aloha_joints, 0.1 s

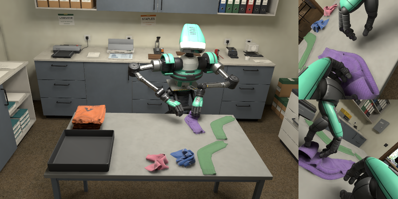R joints 92 86 -103 120 104 -15 -28, 490 -228 55, 28 25 -93, 68 63 38, 20, tips 15 29 124, 21 65 125, 4 65 125, -13 65 122, -28 68 110. L joints 80 21 -82 104 50 -71 46, 466 -88 37, -6 4 -100, -79 61 7, 36, tips 14 -21 125, 21 -73 125, 4 -72 125, -13 -73 121, -28 -75 109. Torso joints 216. Base. Camera 2092 -903 1012, -87 23 -44, 25 97 3
[1.390, 0.365, -1.434, 1.808, 0.867, -1.238, 0.806, 0.38, 0.014, -0.021, 0.125, 0.021, -0.073, 0.125, 0.004, -0.072, 0.125, -0.013, -0.073, 0.121, -0.028, -0.075, 0.109, 1.608, 1.501, -1.801, 2.087, 1.821, -0.265, -0.494, 0.21, 0.015, 0.029, 0.124, 0.021, 0.065, 0.125, 0.004, 0.065, 0.125, -0.013, 0.065, 0.122, -0.028, 0.068, 0.110, 0.216, 0.000, 0.000, 0.000]

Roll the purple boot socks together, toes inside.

[1.352, 0.429, -1.441, 1.909, 0.726, -1.168, 0.876, 0.37, 0.015, -0.021, 0.125, 0.021, -0.072, 0.125, 0.004, -0.073, 0.125, -0.013, -0.073, 0.121, -0.028, -0.075, 0.109, 1.609, 1.502, -1.801, 2.087, 1.819, -0.265, -0.492, 0.22, 0.015, 0.030, 0.124, 0.021, 0.065, 0.126, 0.004, 0.065, 0.125, -0.012, 0.066, 0.122, -0.028, 0.067, 0.109, 0.216, 0.000, 0.000, 0.000]
